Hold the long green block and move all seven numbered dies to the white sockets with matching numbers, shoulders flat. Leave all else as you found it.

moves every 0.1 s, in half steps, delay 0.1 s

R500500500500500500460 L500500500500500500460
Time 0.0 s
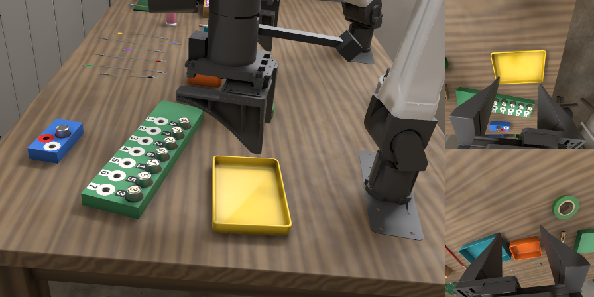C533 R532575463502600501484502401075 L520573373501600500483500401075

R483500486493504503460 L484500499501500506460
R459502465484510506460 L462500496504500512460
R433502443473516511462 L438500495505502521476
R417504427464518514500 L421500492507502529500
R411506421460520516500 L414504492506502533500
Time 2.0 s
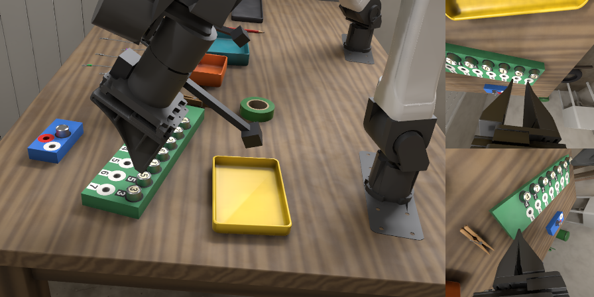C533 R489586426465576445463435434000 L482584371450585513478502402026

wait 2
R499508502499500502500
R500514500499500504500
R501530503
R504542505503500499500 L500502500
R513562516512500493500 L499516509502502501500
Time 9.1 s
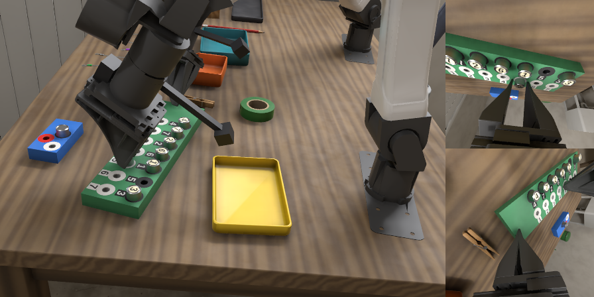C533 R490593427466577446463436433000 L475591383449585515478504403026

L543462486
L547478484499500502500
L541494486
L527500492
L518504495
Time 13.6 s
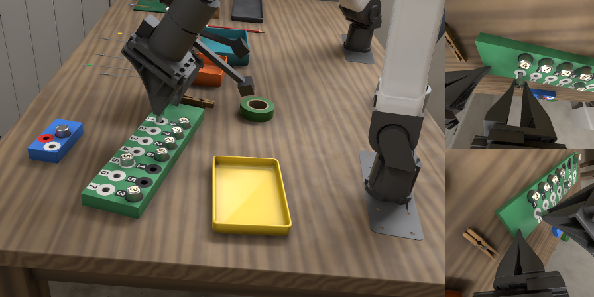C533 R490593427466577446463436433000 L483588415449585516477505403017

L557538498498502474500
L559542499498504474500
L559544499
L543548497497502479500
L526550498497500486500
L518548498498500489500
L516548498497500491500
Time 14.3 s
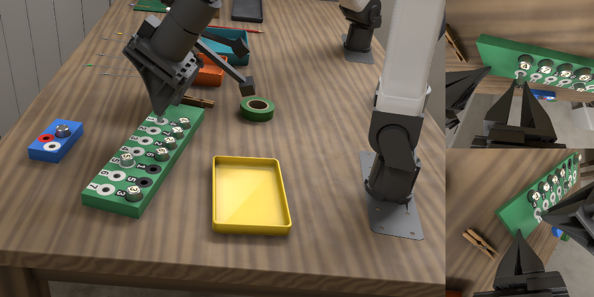C533 R490593427466577446463436433000 L483588415449584517477506403017

L522548496
L530548491
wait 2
L525516495498500489500
L516492498499500494500
L515494496498500492500
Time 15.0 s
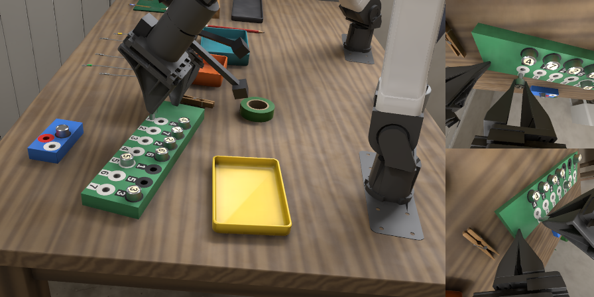C533 R490593427466577446463436433000 L480587416445582518477506403017

L514502493495500489500
L511508495497502491500
L506514494
hold
hold
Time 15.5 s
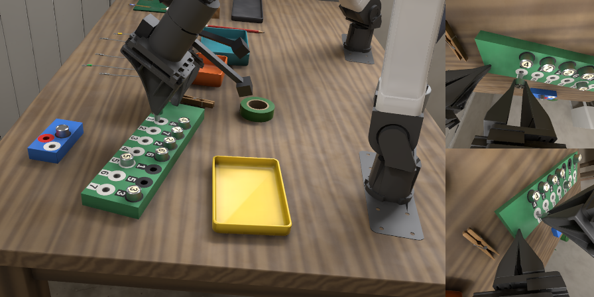C533 R490593427466577446463436433000 L482588415448584517477505403017

L507514497
hold
L507514497499500494500
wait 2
L530526491496500485500
L549536485494500477500
L555538479492498473500
L559538480491498470500
L563542478490498469500
L561548481
L544550484493500478500
L529552489496500485500
L521550495497500491500
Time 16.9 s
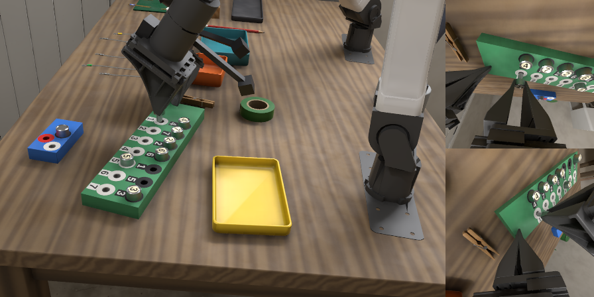C533 R490593427466577446463436433000 L483588415450585516478505403017

L515548496497500491500
L523548491496498488500
hold
hold
L526516491496500488500
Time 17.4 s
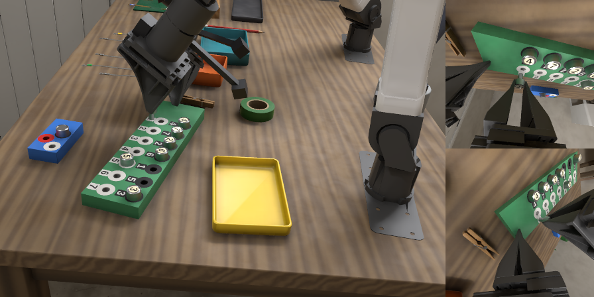C533 R490593427466577446463436433000 L480588416445581518478506403017

L518490495499502494500
L519492496497502493500
L519502496497502491500
L511510495497500491500
L511514498
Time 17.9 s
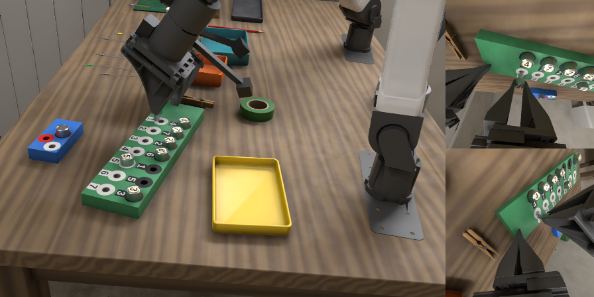C533 R490593427466577446463436433000 L482587415447583517478506403017

L507514500
hold
L507514497
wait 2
L532528492494502484500
L553540485491502474500
L564546480488502468500
L572548479486502464500
L576552477487502462500
L571556478
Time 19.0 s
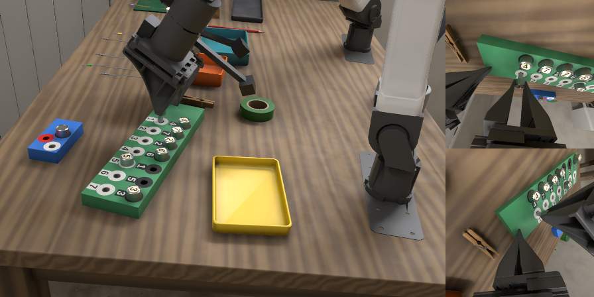C533 R490593427466577446463436433000 L484588415451586516477505403017

L548552486492502476500
L528548495496502485500
L515536496497500493500
L509518501499500497500
L507516497499500497500
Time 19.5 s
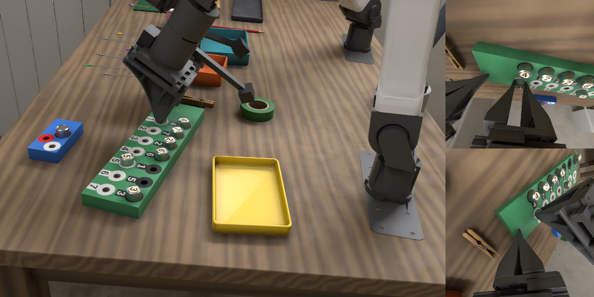C533 R490593427466577446463436433000 L484591415451586516477505403017

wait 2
L506500499
L501486496499498497500
L497484498500498500500
L494486498502498504500
L491490499503498507500
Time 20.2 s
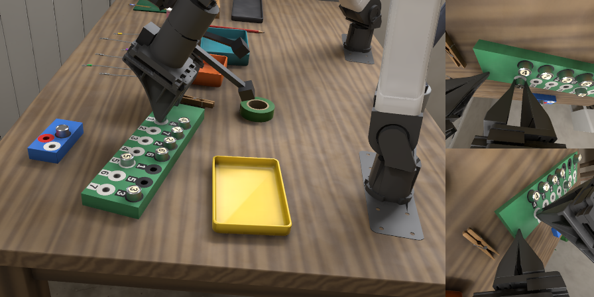C533 R490593427466577446463436433000 L484590414451586515478505403017

L488494499
L495508497501498503500
L503520495501498498500
L505524496499500497500
L508520496
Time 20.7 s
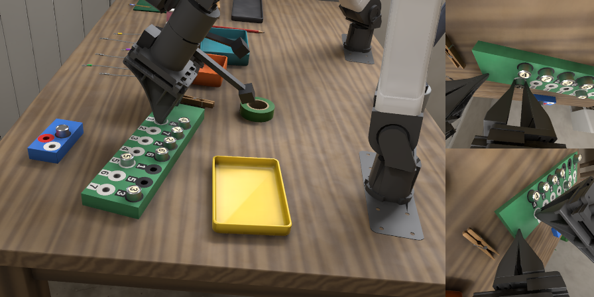C533 R490593427466577446463436433000 L484591414450585516478506403017

L508520496
hold
hold
L506520494499500494510
L506520494498500496508
hold
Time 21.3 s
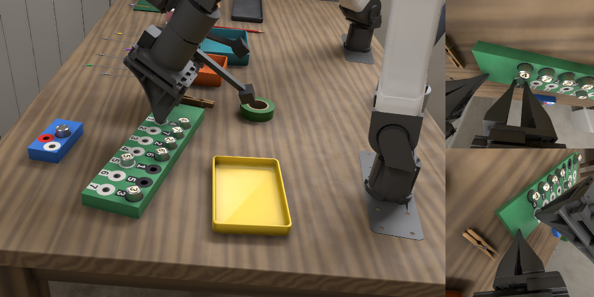C533 R490593427466577446463436433000 L484591415450585517478507403027

L506522492496498495500
L507504493497498498500
L508472498497500501500
L522458493
L539462488
L544474489
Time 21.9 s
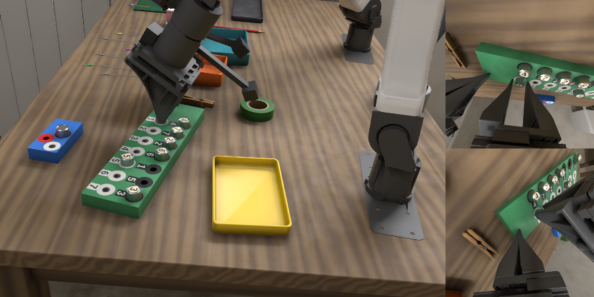C533 R490593427466577446463436433000 L486589414451586516478506403025

L537490491499502504500
L526500493
L518506495
hold
L506502499
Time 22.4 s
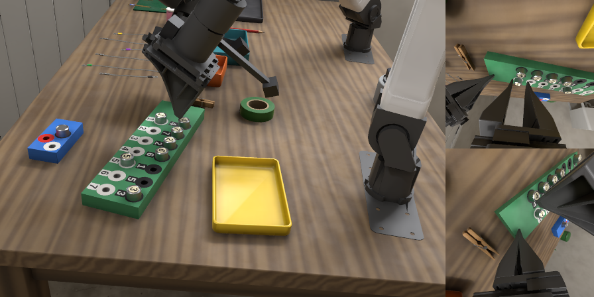C533 R490593427466577446463436433000 L493586412450585516477505403025

hold
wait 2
L500508500500500500500
L502520501
L502524501
L501526498
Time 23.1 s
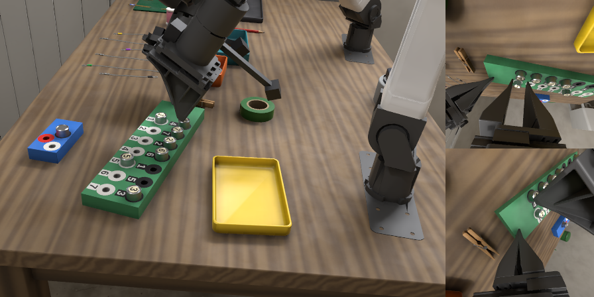C533 R490593427466577446463436433000 L493588412450585516477505403025

L503522499
L502516501
hold
L500506500
hold
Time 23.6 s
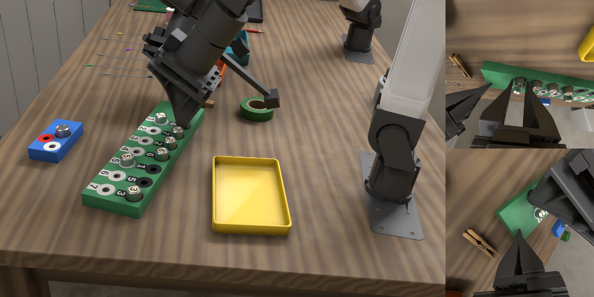C533 R490593427466577446463436433000 L493591412450585516477505403025

L503506499499498497474
hold
hold
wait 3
L499484502500500500500
L496462499502500501500
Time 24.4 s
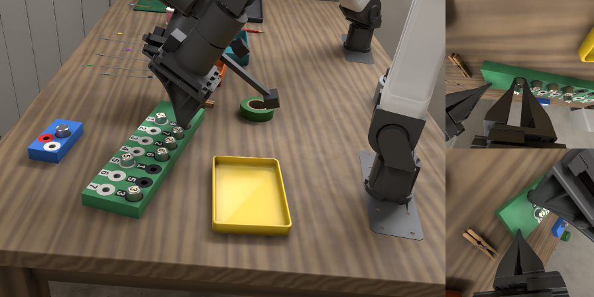C533 R490593427466577446463436433000 L493591412450585516478505403017

L486442486501500503500
L474434470
L449452436
L429474411
L422500401499500502500
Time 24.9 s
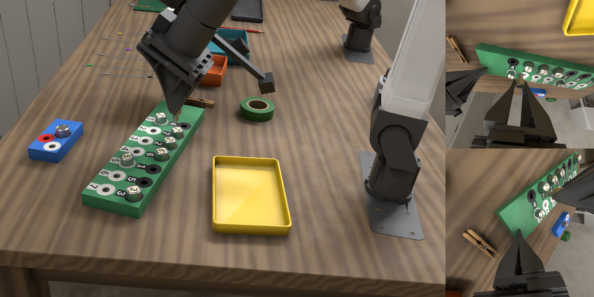C533 R490593427466577446463436433000 L488582406449585516477505403017

L430518407497500501500
L454532433498500499500
L476536460
L488530482
L494520494
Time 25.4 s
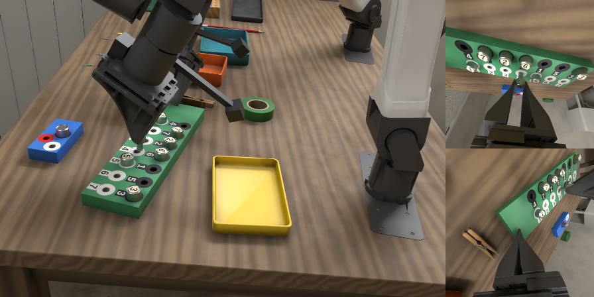C533 R490593427466577446463436433000 L478587391450585515478504403017

L497514501
hold
hold
L508514498
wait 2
L522522507502502487500
L534530513503502481500
L543532515504504476500
L549534516505504475500
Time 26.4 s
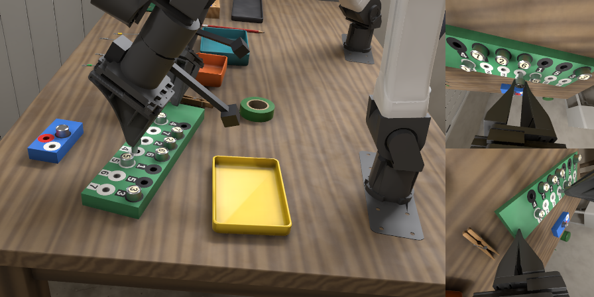C533 R490593427466577446463436433000 L476588391448584516477504403017

L553538519506504473500
L549540516
L538544511503502481500
L524546507500500486500
L517540504499500490500
L511522502499500494500
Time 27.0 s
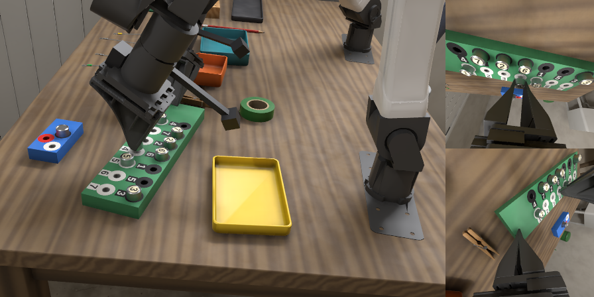C533 R490593427466577446463436433000 L477591391450585516477504403017

L509516501501500496500
hold
hold
L509516504501500496510
L511516502501500496508
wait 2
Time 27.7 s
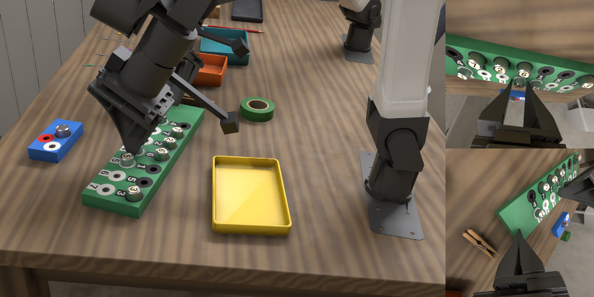C533 R490593427466577446463436433000 L477591391450585515477504403026

L510502499501500496500
L509472494500500500500
L521458490502500501500
L541460486
L546474485
L544490489501500503500
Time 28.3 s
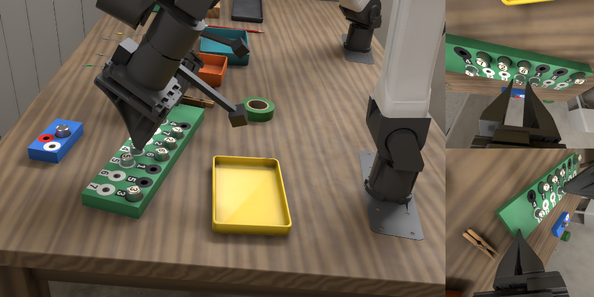C533 R490593427466577446463436433000 L480587390450585515477504403025

L531500494
L518504495
L509504497
hold
hold
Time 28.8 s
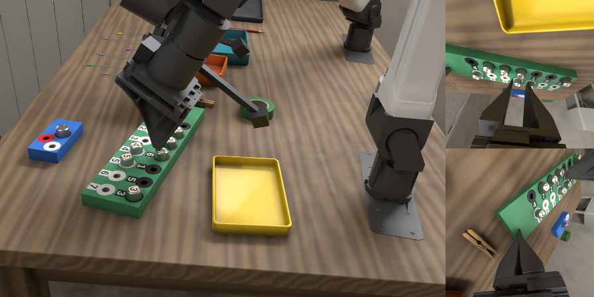C533 R490593427466577446463436433000 L486586388449585515478504403025

hold
L502510501
L502522504498500499500
L502526504
L501524503
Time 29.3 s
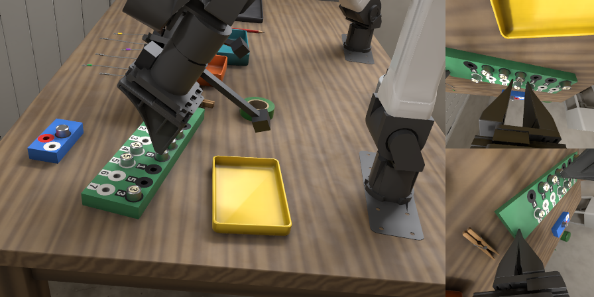C533 R490593427466577446463436433000 L487588388450585515478504403025

L501520503
L502516501
hold
hold
hold
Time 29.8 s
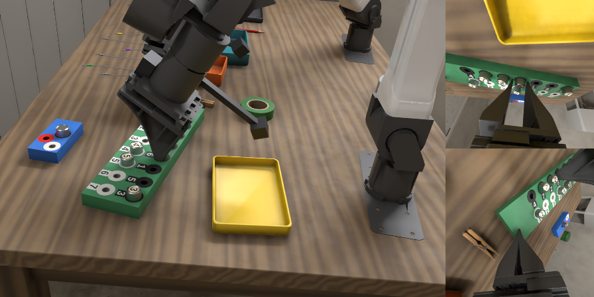C533 R490593427466577446463436433000 L487591388450585515478504403025

L502506501500500500474
hold
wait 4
L501484503500502500500
L496462502501502503500
L490448491502500501500
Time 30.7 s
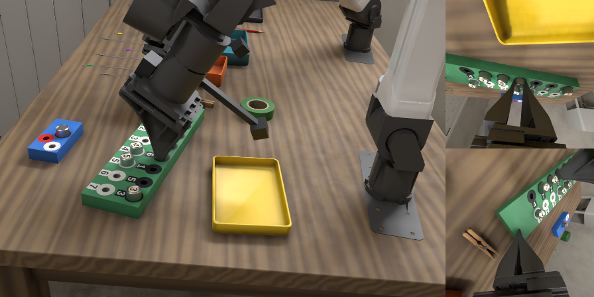C533 R490593427466577446463436433000 L487591388449585515477504403018

L478444478500498500500
L454454457
L432470440499500504500
L430498436
L443518445
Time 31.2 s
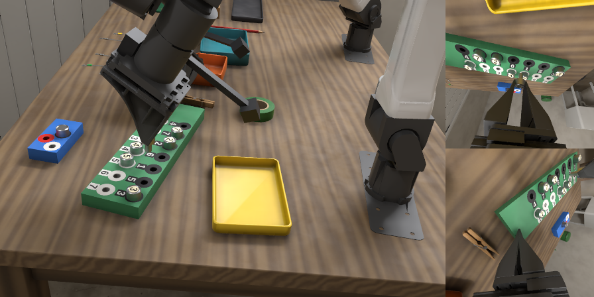C533 R490593427466577446463436433000 L480582382449585514478503402018

L467532463
L483534479
L491524489500500500500
L494516494
L496512495
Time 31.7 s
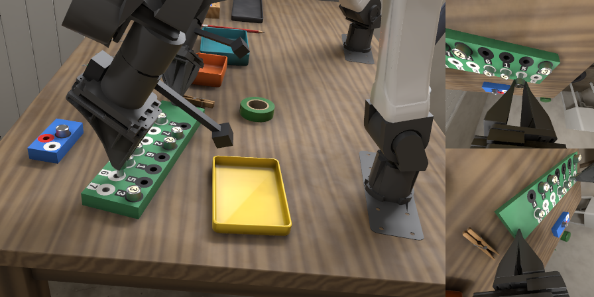C533 R490593427466577446463436433000 L474587375450585514478503403018

L499512497
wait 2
L501514503
L497516508501502496500
L494514506499502497500
L489512505500502500500
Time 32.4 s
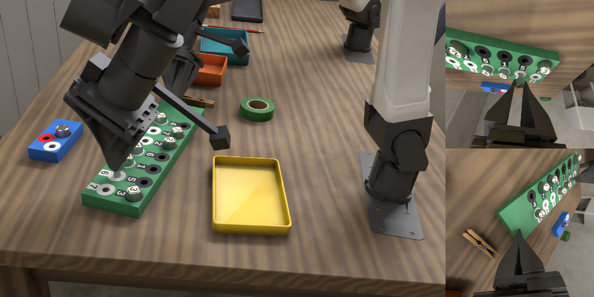C533 R490593427466577446463436433000 L472588375449585515477503403018

L489508505
L491506503
L499514502500500500500
L506524502501500498500
L508524503499500497500
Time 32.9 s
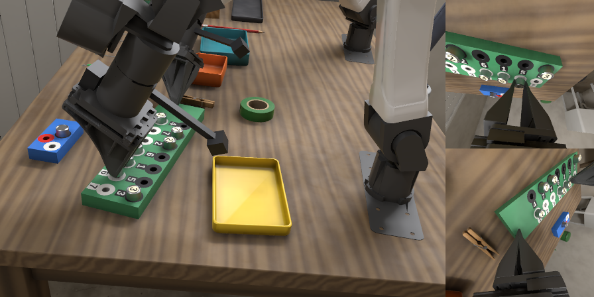C533 R490593427466577446463436433000 L473591375450586515477504403018

L508518503
hold
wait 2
L509518501499500497510
L509518501499500497508
hold
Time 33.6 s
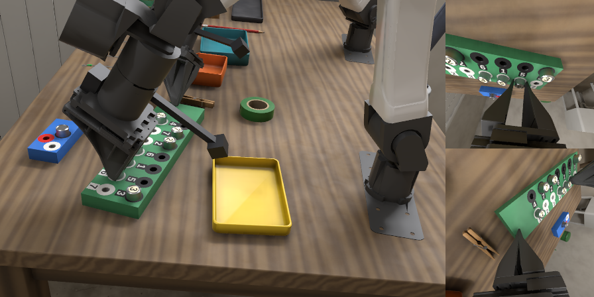C533 R490593427466577446463436433000 L472591375449585514477503403027

hold
L508502498501500496500
L506474492500500500500
L513460480500500500500
L525460464
L530470452
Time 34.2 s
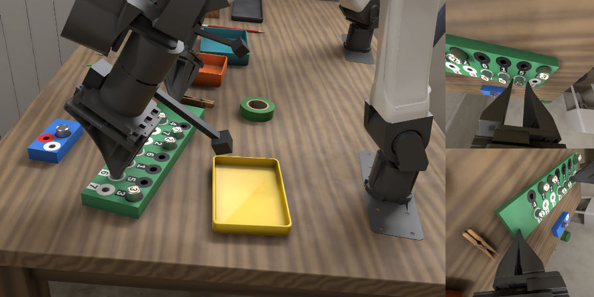C533 R490593427466577446463436433000 L474588373450586515477504403026

L527482453499500504500
L523492462
L518500473501500503500
L514504483
L509506490
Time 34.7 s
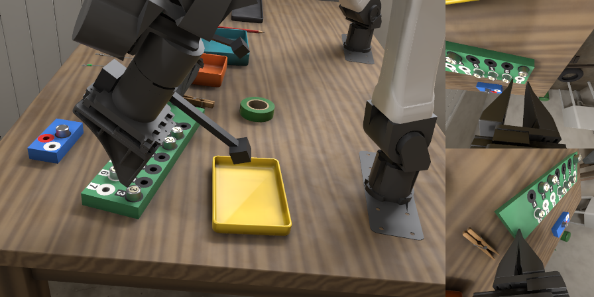C533 R490593427466577446463436433000 L479586365448584514477503403026

L503506495500500500500
hold
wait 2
L501512496
L501524496498500499500
L500528500
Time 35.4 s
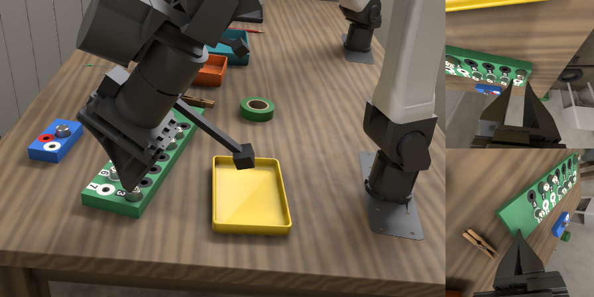C533 R490593427466577446463436433000 L480587364448584514478503403026

L501524503499502497500
L501518503
L501514503
hold
hold
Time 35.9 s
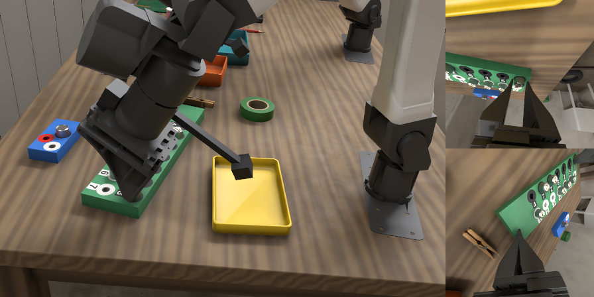C533 R490593427466577446463436433000 L480591364449585514477503403026

hold
L501506503498500499474
hold
hold
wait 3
L497484501500502500500
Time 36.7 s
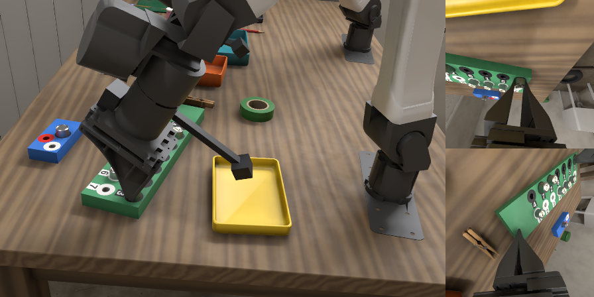C533 R490593427466577446463436433000 L480591365449585514477502403017

L495462504501502503500
L493442517
L495434533499500504500
L495448569501500503500
L496472599502500501500
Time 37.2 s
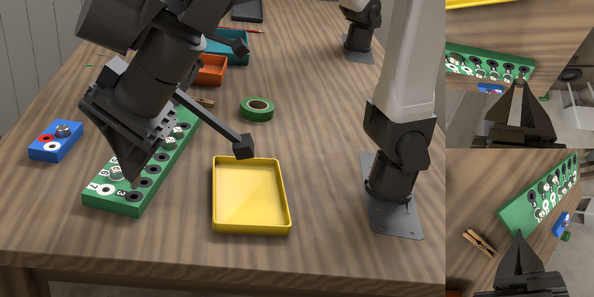C533 R490593427466577446463436433000 L479583368449585514477502403017

L495488622
L497496626503498499500
L499510615
L503524596501500498500
L504534565501500498500
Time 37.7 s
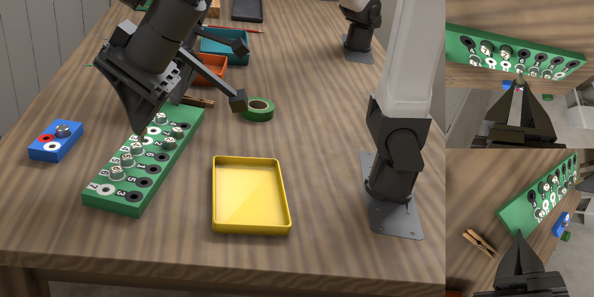C533 R490593427466577446463436433000 L479582392449585515478504403017

L505538539
L504532519
L502524508
hold
hold
